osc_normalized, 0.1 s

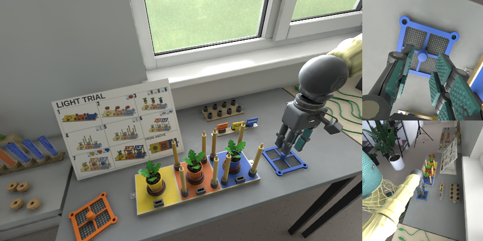R 577 -252 78, -1 0 -100, 43 90 -1, 33. Base. Camera 491 210 517, 61 -44 -66, -64 -77 -8

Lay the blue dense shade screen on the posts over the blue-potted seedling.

[0.001, -0.002, -0.047, 0.000, 0.000, 0.000, 0.41, 0.000, 0.000, 0.000]
